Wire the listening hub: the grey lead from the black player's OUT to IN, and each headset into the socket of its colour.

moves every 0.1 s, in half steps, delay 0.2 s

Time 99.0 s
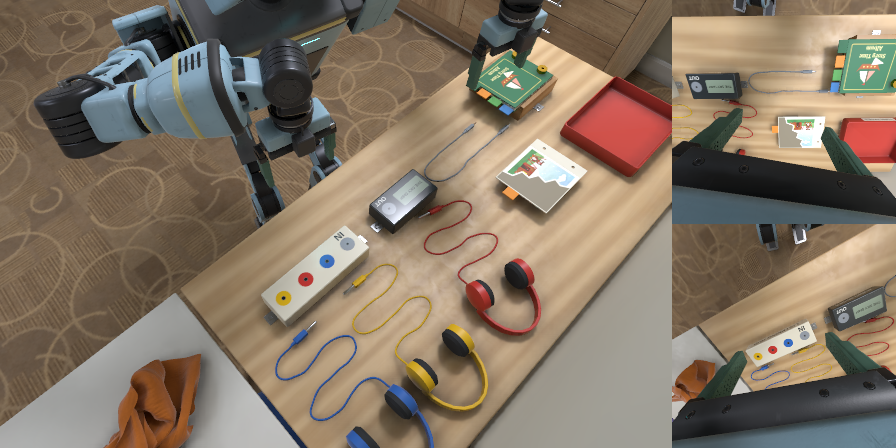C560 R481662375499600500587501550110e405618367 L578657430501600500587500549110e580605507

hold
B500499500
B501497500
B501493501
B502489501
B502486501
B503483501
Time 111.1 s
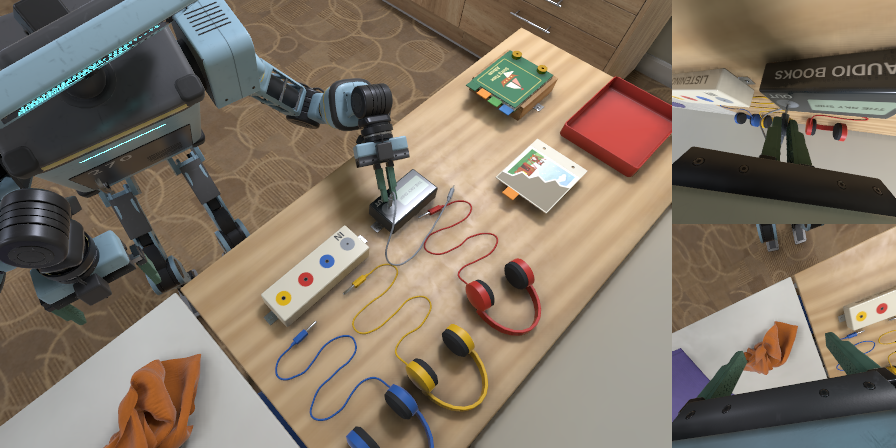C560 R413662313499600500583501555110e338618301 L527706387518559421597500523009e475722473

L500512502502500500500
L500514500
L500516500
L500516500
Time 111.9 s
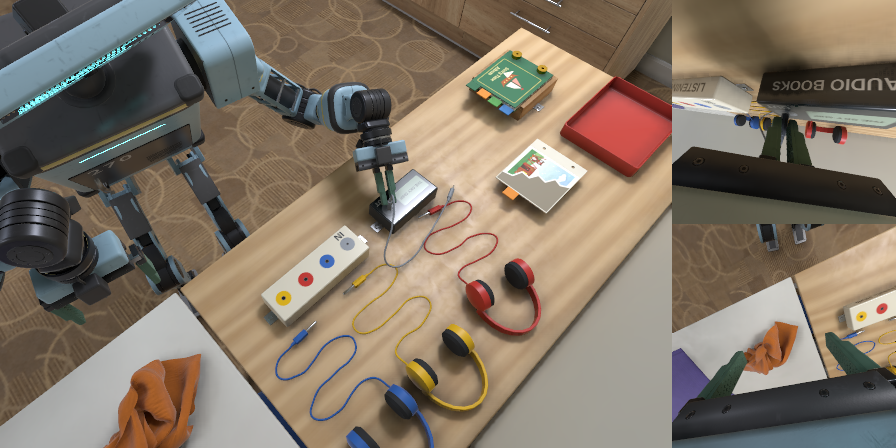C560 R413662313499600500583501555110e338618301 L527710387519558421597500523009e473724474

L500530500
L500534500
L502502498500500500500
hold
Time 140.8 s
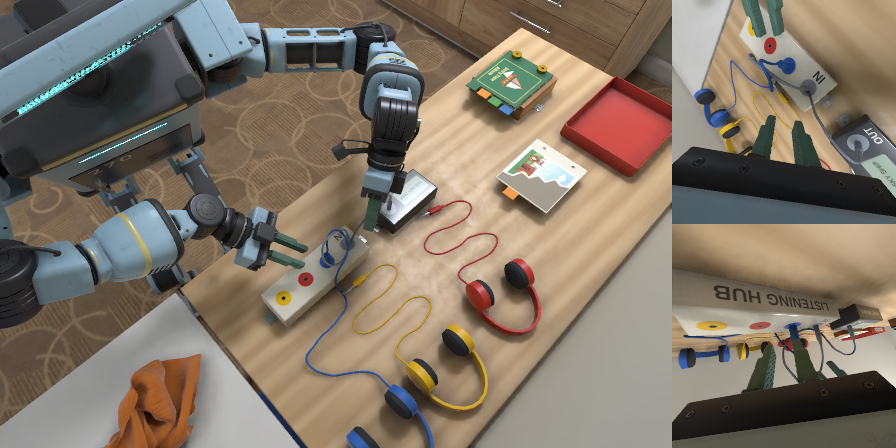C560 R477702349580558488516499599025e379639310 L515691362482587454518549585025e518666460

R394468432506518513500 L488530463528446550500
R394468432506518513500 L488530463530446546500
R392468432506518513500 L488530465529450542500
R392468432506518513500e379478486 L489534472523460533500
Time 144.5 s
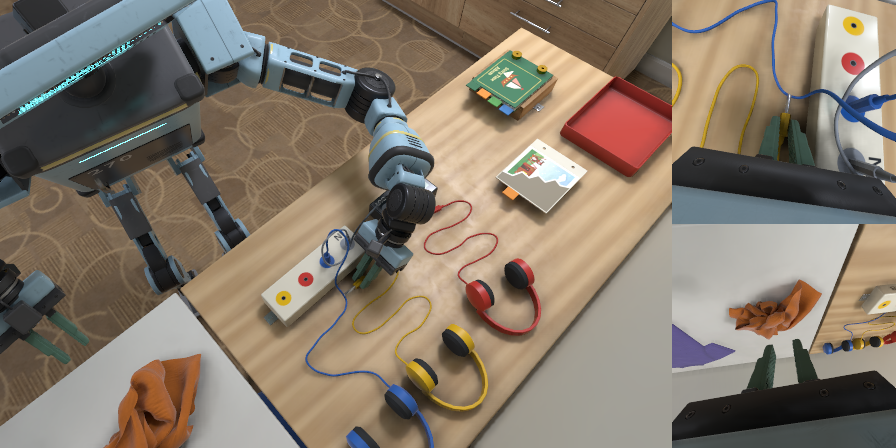C560 R394677297546582465560500580025e292637304 L511721345458582462434501575014e516681441

L495424495471534470500
L495418495462544461500
L493418495461548456500e509470520
L493420495462550452500
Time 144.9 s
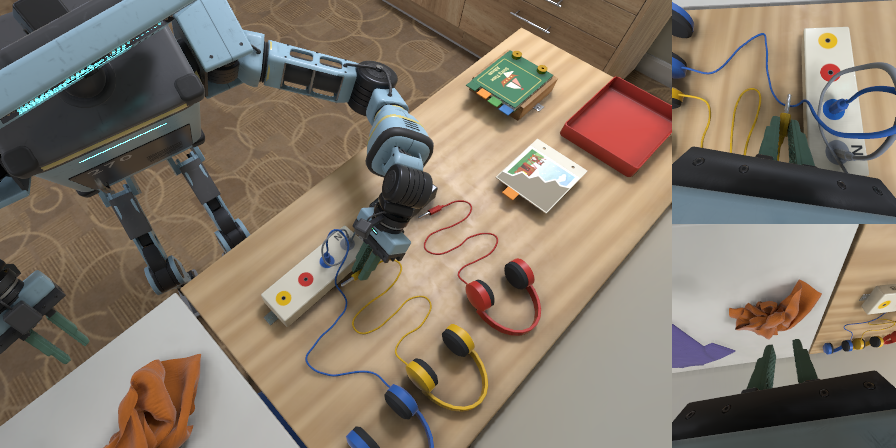C560 R394677297546582465560500580025e292637304 L510707344463582456450523584014e517677442

L493420493462550450500
L485430491465548449500
L468448488465548447500
L450468485468548443500
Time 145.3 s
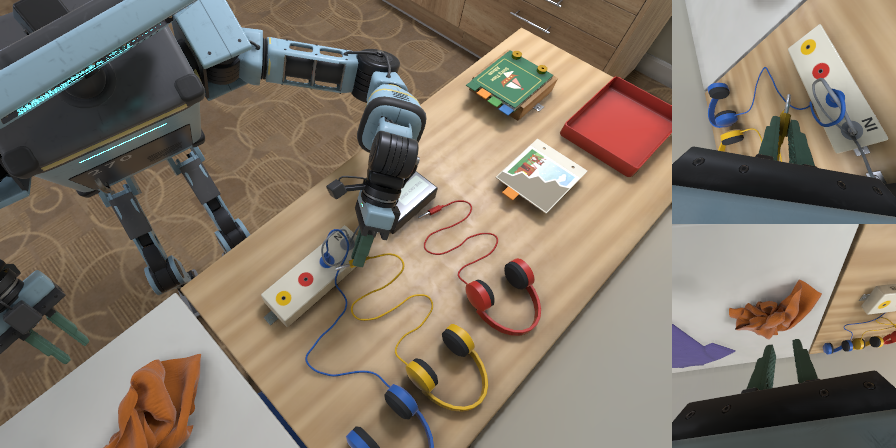C560 R394677297546582465560500580025e292637304 L508690343475579445496556583014e518671446

L436486484470546442500
L426496483472546442500
L424498482474544440500e499502484
L426504483477542439500
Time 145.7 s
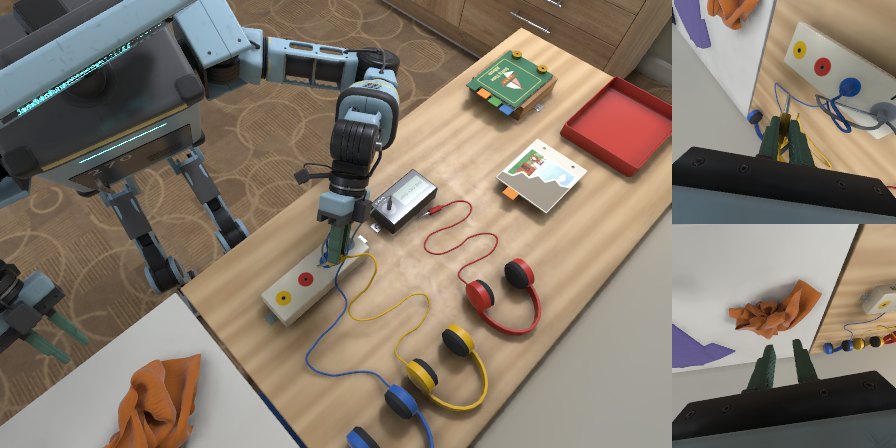C560 R394677297546582465560500580025e292637304 L497684340487574434549563560014e518671446

L430512483477542437500
L436526484479540437500
L442536485481538438500
L451544489484530444500
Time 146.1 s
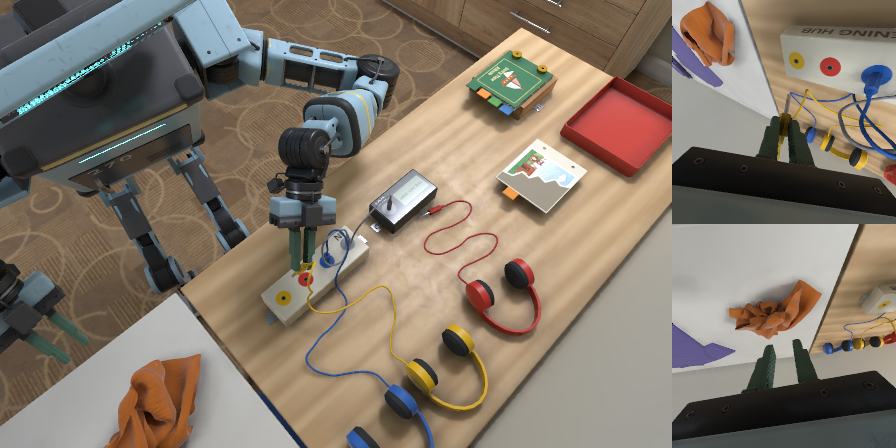C560 R393677297546582465560500580025e292637304 L482686336497566425588537529014e518673442

L465546492487522457500
L479540494493514472500
L490528498
L498516500
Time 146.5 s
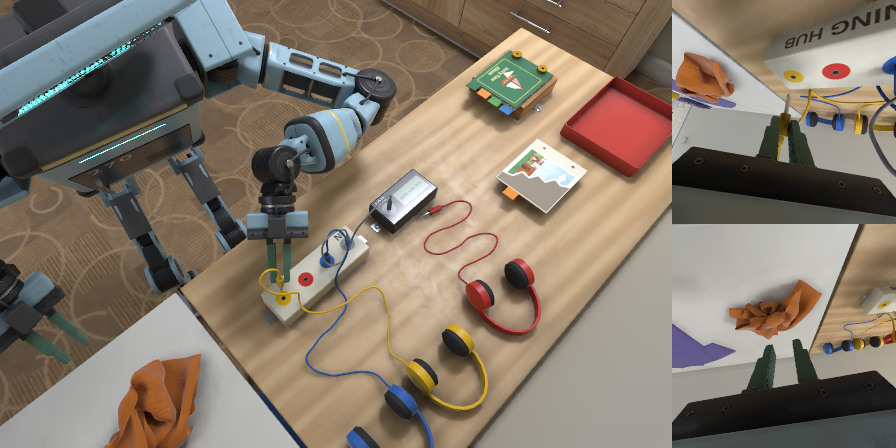C560 R394677297546582465560500580025e292637304 L472695333504558419600503507014e516679438

L500506500
hold
hold
hold
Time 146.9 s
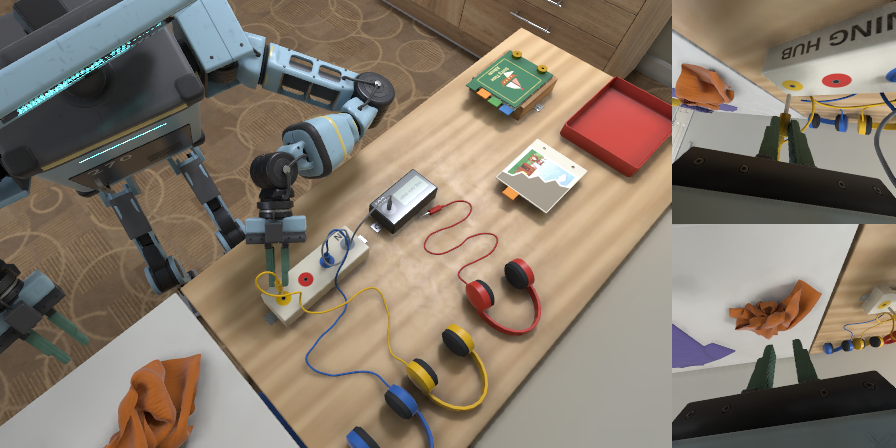C560 R394677297546582465560500580025e292637304 L472698333505557418600500506014e515682438

hold
L500502498
L501506496500500498500
L503510496501500496500
L503512496
L503512496500500498500
L500512498
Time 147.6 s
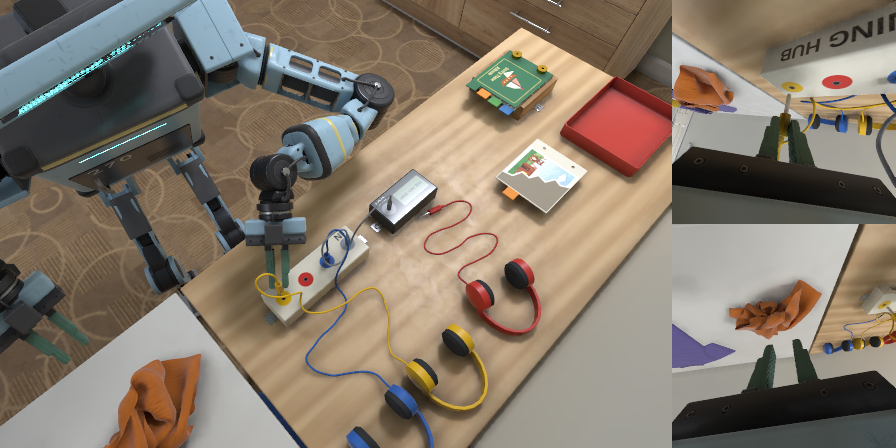C560 R394677297546582465560500580025e292637304 L472700332505558418600499506014e515682437

L500510500e502498502
L500510500
L502510500
L500512500
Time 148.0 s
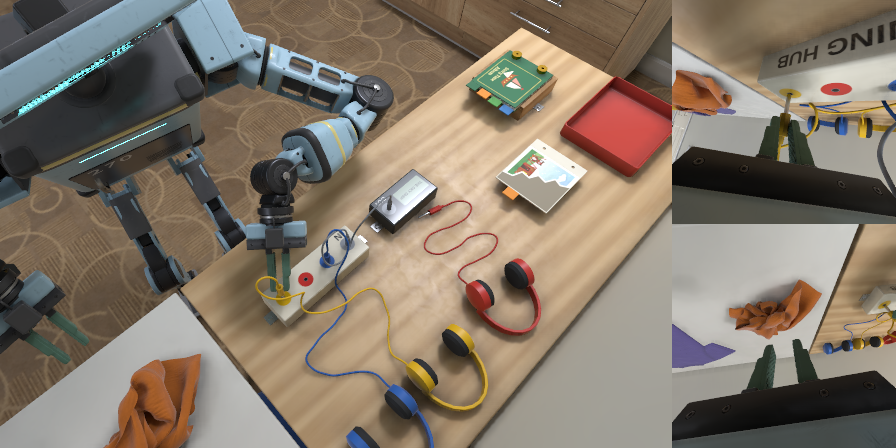C560 R394677297546582465560500580025e292637304 L472702332506558419600498506014e515683437

L500512500
L500512500
L500512500
L500514500
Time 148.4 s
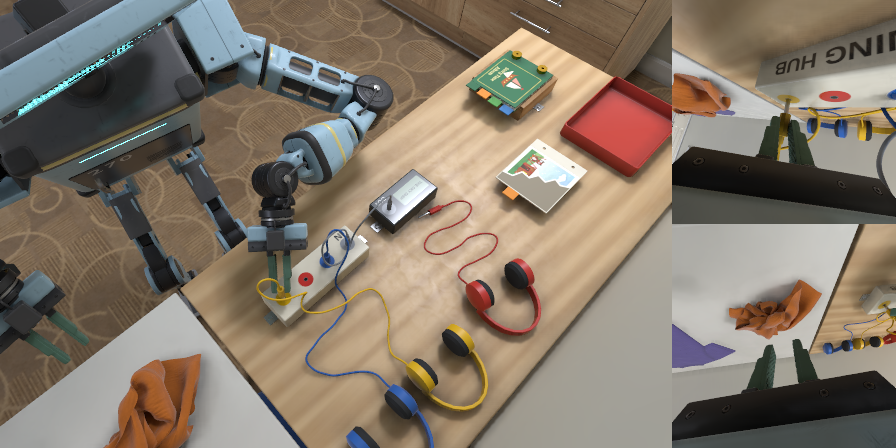C560 R394677297546582465560500580025e292637304 L472705332506558419600498506014e514684438

L500514500
L500514500
L500516500
L500518500
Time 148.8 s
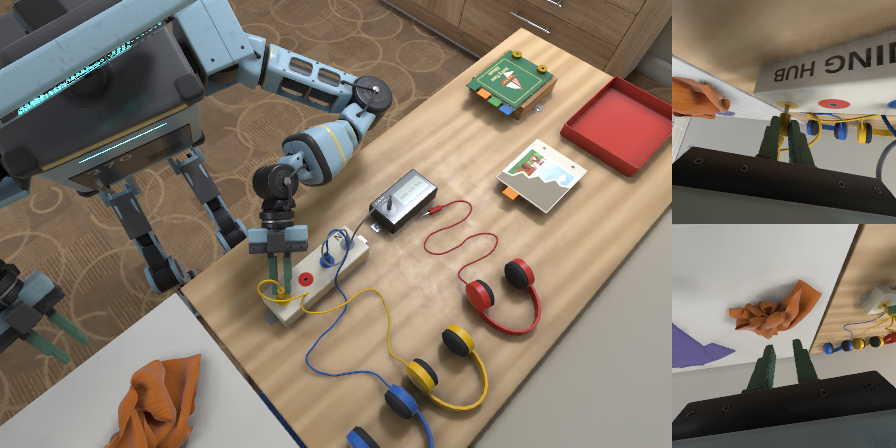C560 R393677297546582465560500580025e292637304 L472707332506557418600498506014e514685438

L500522500
L500524500
L500524500
R500500498 L500522500
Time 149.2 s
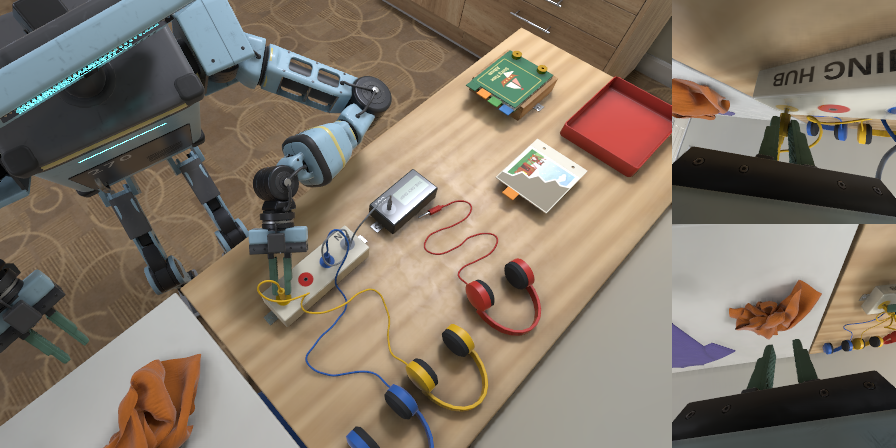C560 R393677297546582465560500580025e292637304 L472708332506557418600498506014e514686439

L500524500
L500524500
L500530500
L500534500
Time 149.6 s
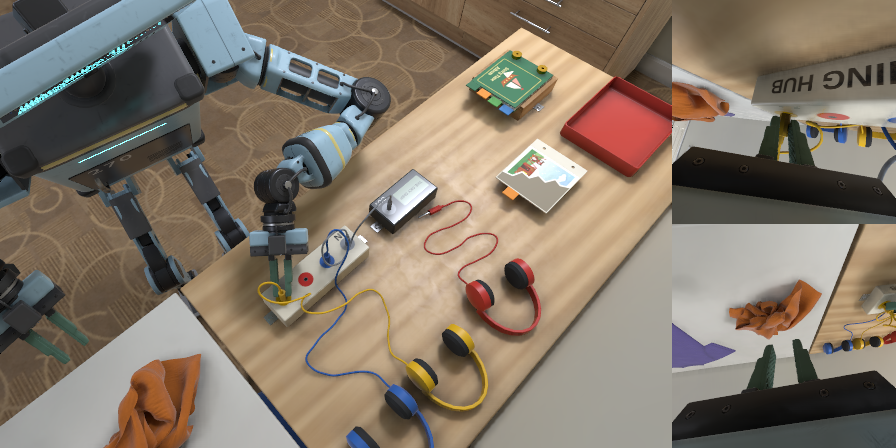C560 R393676297546582465560500580025e292637304 L472710332506556417600498506014e513687440

L500540500
L502502498502500500500
hold
hold
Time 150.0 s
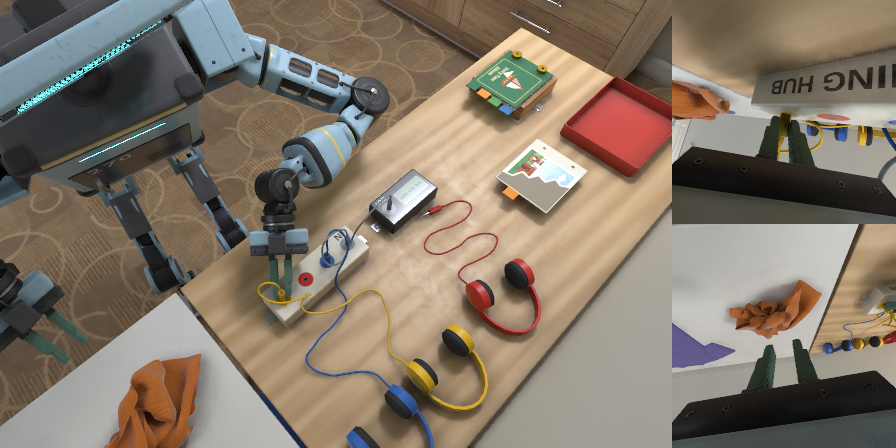C560 R393676297546582465560500580025e292637304 L472710332506554416600498506014e513688441

hold
hold
hold
L500498498
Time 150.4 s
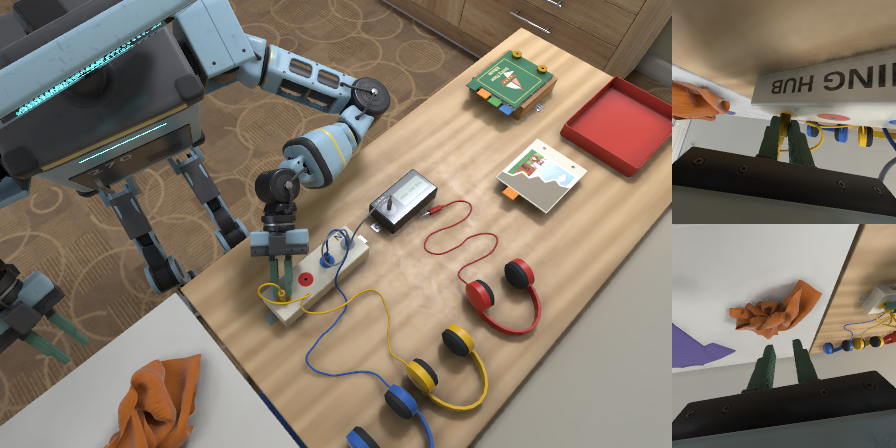C560 R393676297546582465560500580025e292637304 L472710332506555417600498506014e513688440

L500496498
hold
hold
L500500500500500500500
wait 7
L500500500500500500512
hold
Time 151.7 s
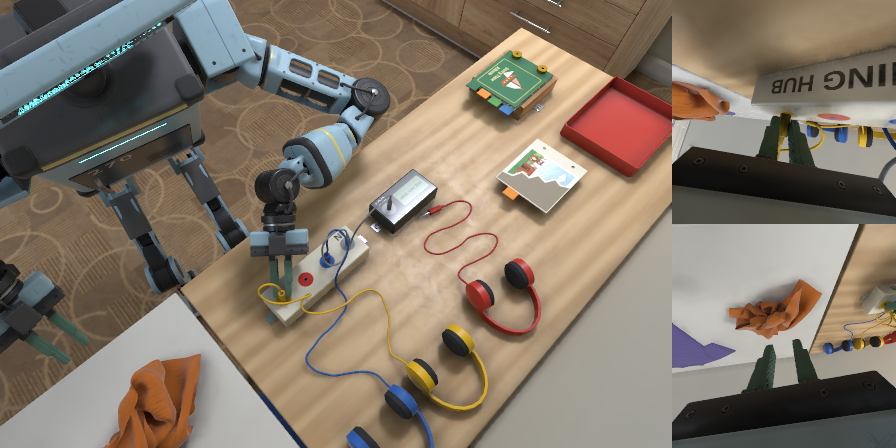C560 R393677297546582465560500580025e292637304 L472710332506555417600498506014e513688440

hold
hold
L499496504
L498476522
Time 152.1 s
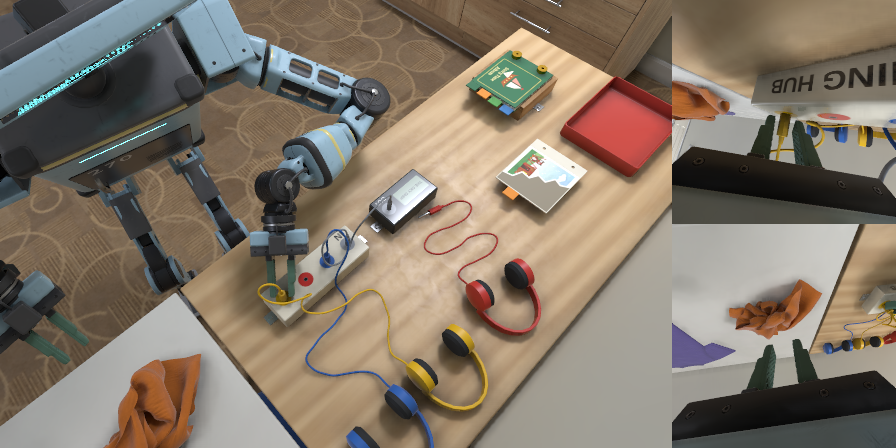C560 R393677296546582465560500580025e292637304 L472710332506555417600498506026e513688440

L502454543500498502500
L512438567504494513500
L527434584511488528500
L543442589518480546500
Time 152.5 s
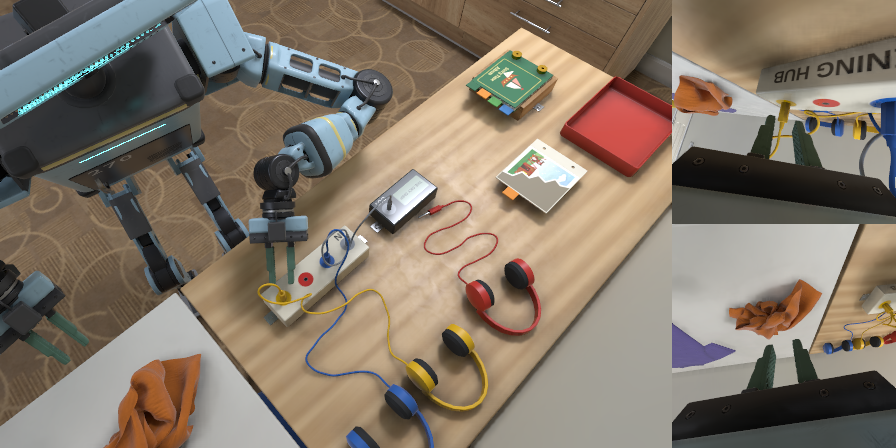C560 R393677296546582465560500580025e292637304 L473703338506556417600500507026e514685443

L555454587524472559500
L564458585527468564500
L568460585529466562500
L579468581531462563500
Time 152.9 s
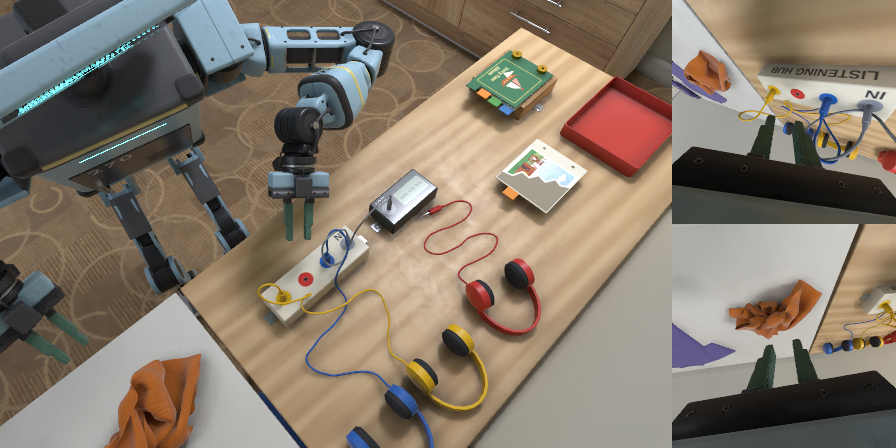C560 R394677297546582465560500580025e292637304 L482691357497567425591532525026e517668464

L597482572535458565500
L612492565537454564500
L617500562540454560500
L618506558544454559500
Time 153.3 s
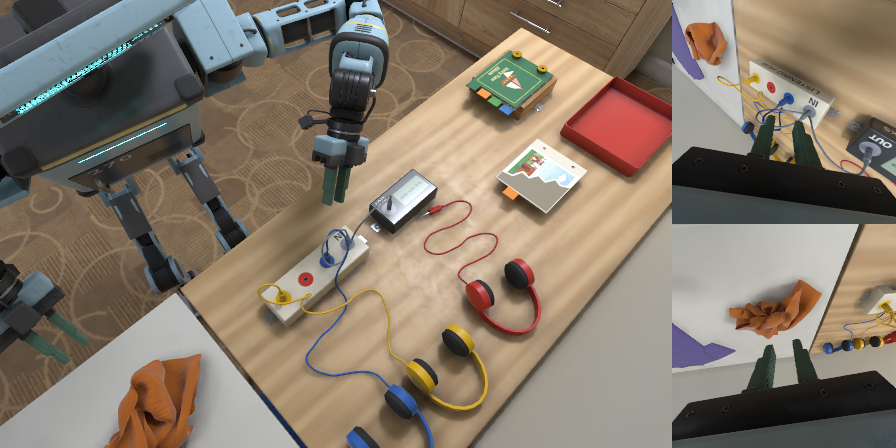C560 R393677297546582465560500580025e292637304 L500685374482578439556558558026e511654483

L619514550549452556500
L614528535548452549500e530536434
L605542517547456543500e531536418
L595548505546460537500e530538404
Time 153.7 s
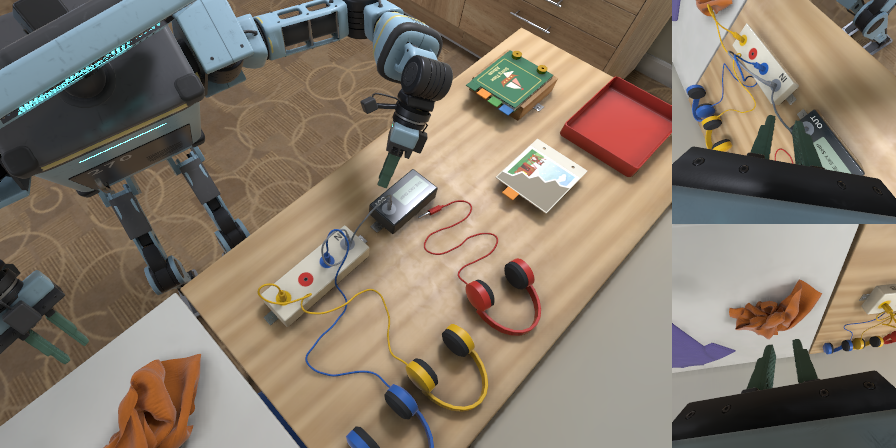C560 R393677297546582465560500580025e292637304 L525686387466583456506548587026e512655481

L580548498541466530500
L567544498537470523500
L564540497535472519500
L557540498532476516500
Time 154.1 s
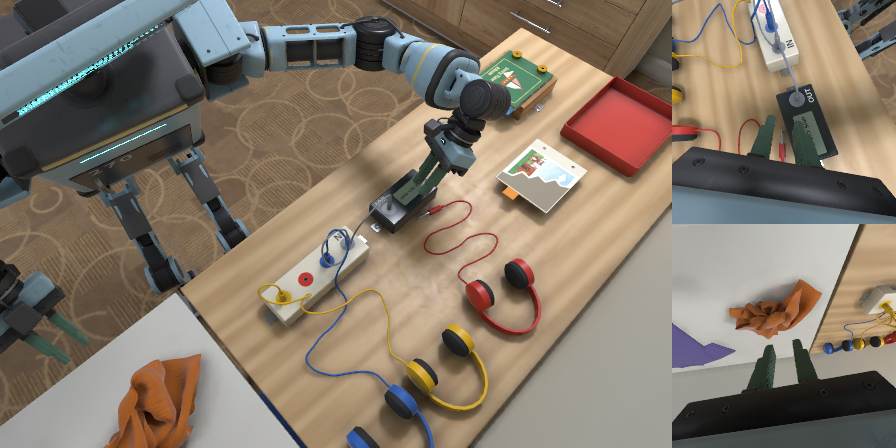C560 R394677296546582465560500580025e292637304 L544696388453583470471518594026e518663462

L549544497528480513500
L537542499521484510500
L516534499511492504500
L504522499
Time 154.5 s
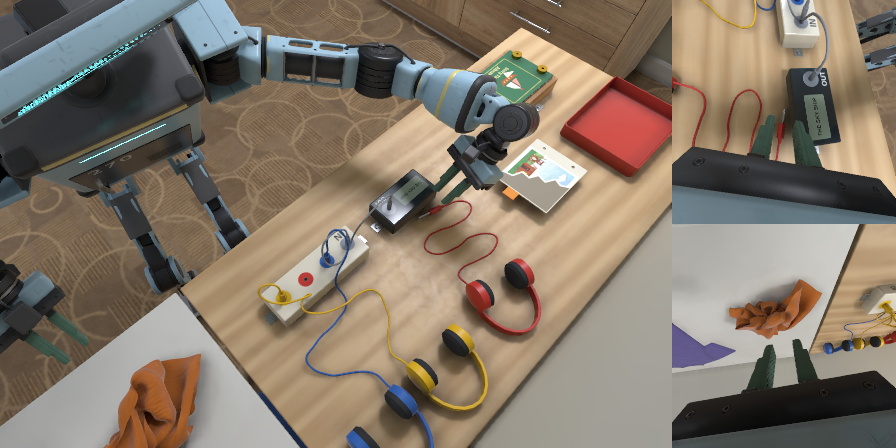C560 R394677296546582465560500580025e292637304 L555704388446581479455494589026e519665443

hold
hold
L500502500
hold
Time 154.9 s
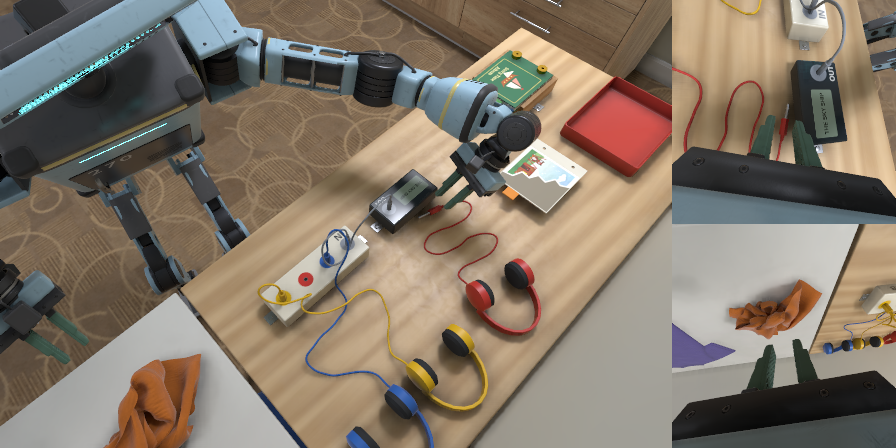C560 R393677297546582465560500580025e292637304 L556708388445581480453491588026e519665437

hold
hold
L495510505511500506496
L490524512521498510500
L490536510517498509500
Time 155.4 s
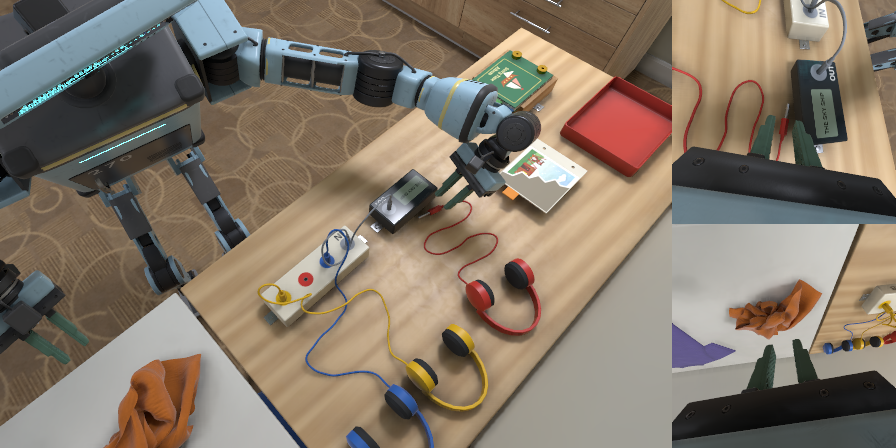C560 R393677297546582465560500580025e292637304 L556708388446582480453490588026e519665437

L494542509
L497536504
L500528502
L500522500
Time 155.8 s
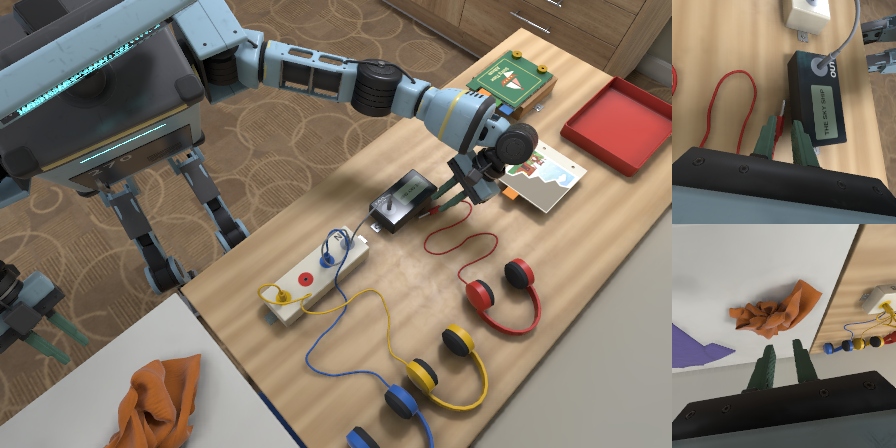C560 R393677296546582465560500580025e292637304 L554715390441580488453479586022e518667432

L500520500498500498500
L500514498491500494500e504504533
L500508498481500491500
L500504500476500487500
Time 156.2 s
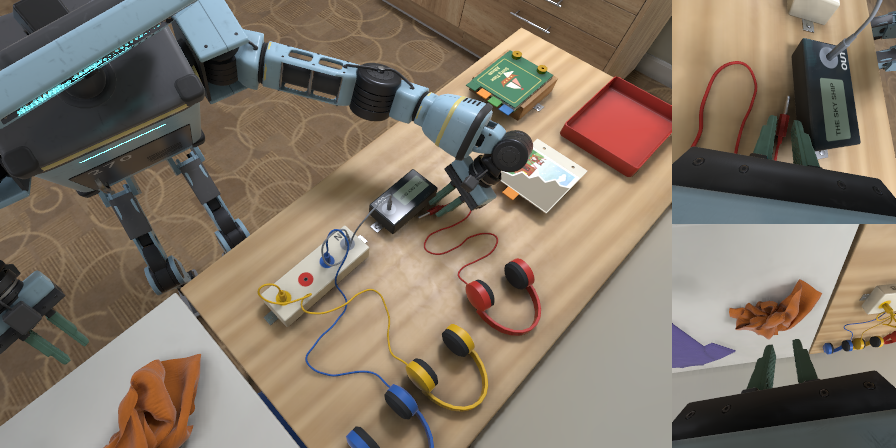C560 R393677296546582465560500580025e292637304 L554720390442580487453480586022e518670432

L500504498476500487500
L500502498485500493500
hold
L500500500498500500500
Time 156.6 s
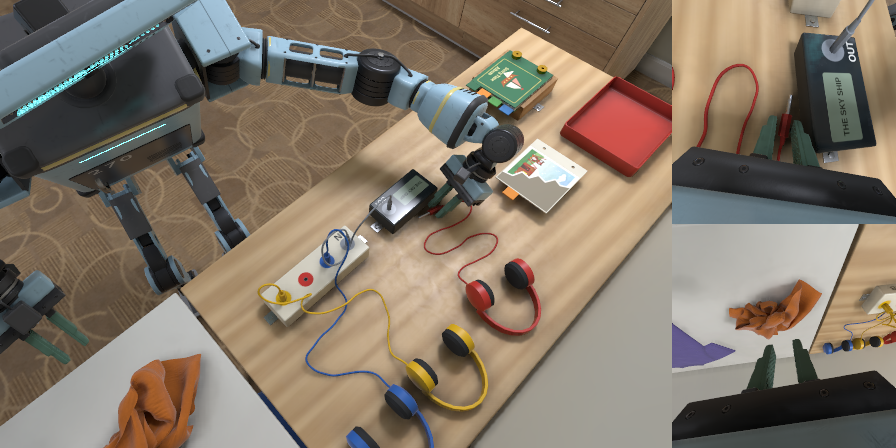C560 R393677297546582465560500580025e292637304 L554721390449582475452497588022e518671446

hold
hold
hold
L500500498500500500479
